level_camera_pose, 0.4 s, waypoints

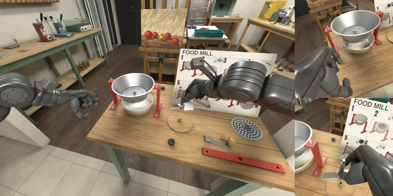R 141 307 349, -45 88 15, 31 0 95, 0, tips 15 38 124, 16 60 126, 7 44 66, -10 41 57, -22 41 52. L -222 333 310, 41 91 -11, -25 0 -97, 25, tips 16 -19 106, 16 -74 107, 6 -44 75, -10 -40 66, -21 -39 60. Base. Camera 1277, -2 65 76, 100 2 0
R535577337455588515531500595000t500500500i500500500m500500500r500500500l500500500 L444583328541591489475500403025t500500500i500500500m500500500r500500500l500500500 B500500500

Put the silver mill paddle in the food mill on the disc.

R521557344458588520542500591000t501510497i501490497m500501497r499501499l500501499 L444583328541591489475500403024t500499500i499500500r500500499
